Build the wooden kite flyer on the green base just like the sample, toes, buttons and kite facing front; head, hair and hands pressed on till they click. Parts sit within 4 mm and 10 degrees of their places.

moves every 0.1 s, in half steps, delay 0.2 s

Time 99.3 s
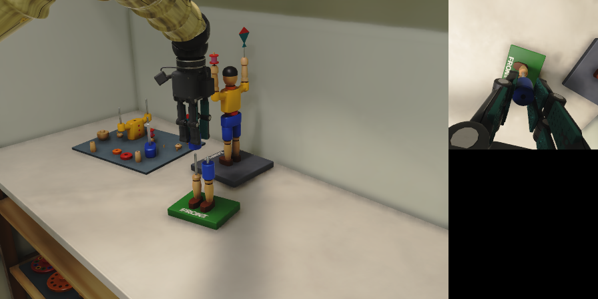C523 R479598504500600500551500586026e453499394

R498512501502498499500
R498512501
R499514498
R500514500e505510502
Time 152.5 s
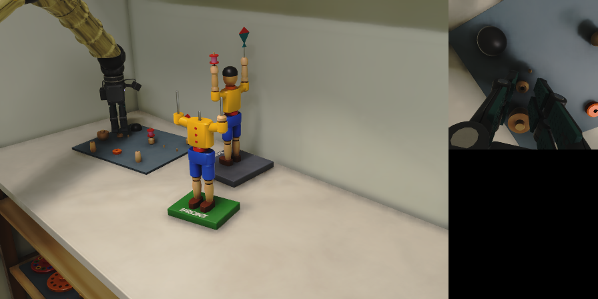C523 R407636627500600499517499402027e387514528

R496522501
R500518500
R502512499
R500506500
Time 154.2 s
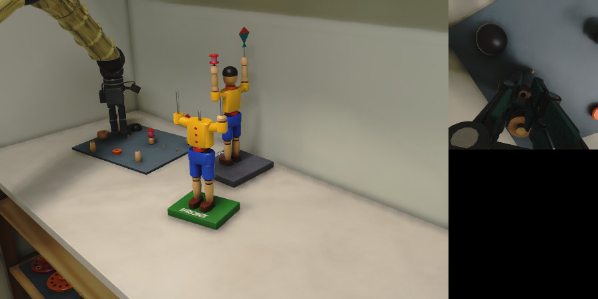C523 R406637627500600500517500402016e386513528

R540424425
R547436410
R551446404
R553446403e538432424
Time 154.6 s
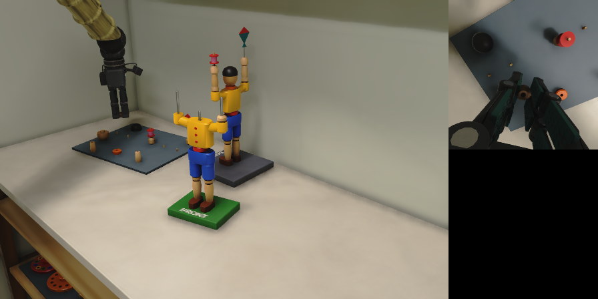C523 R412619616501600501517501402016e390496517

R554444400496500501500
R556446400
R554446400
R553446401
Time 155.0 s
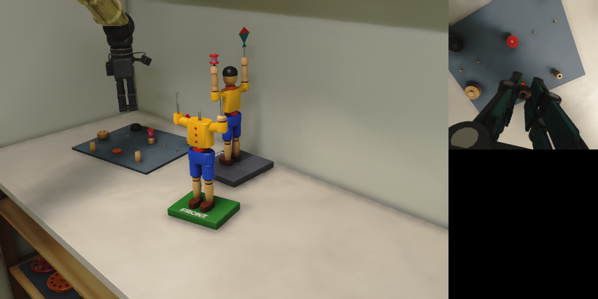C523 R424607595500600501517501402016e397480500

R554446400e528450410
R554446400
R554446400
R554446400
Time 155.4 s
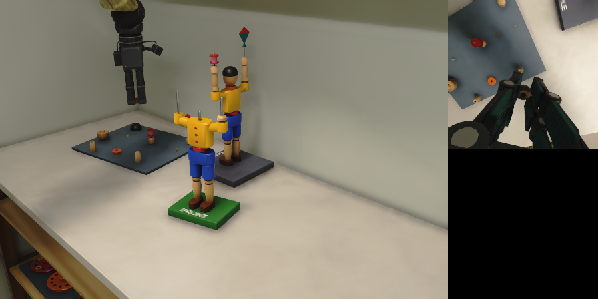C523 R436595573500600501517501402016e403467480

R554446400e518468406
R555446402e517472404
R555446402
R555446402
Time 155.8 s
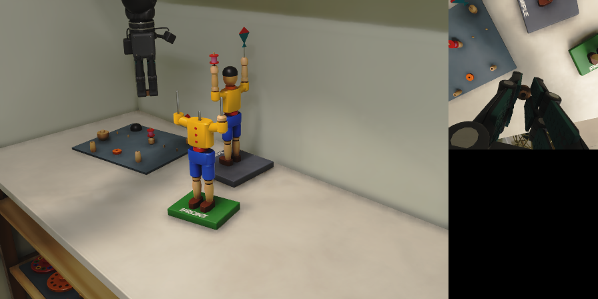C523 R447583551500600501517501402016e407459459

R554446400
R553446401e507486405
R551452408
R545458421
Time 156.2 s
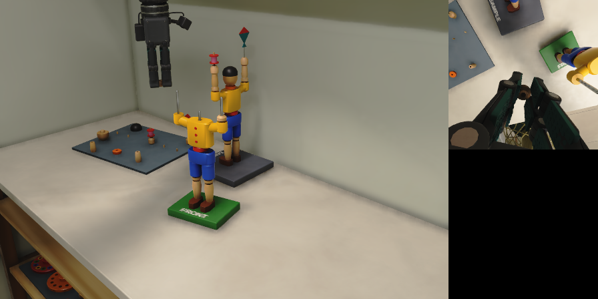C523 R460571529500600501517501401016e409453438

R532472443
R521488464
R512504481
R506514493
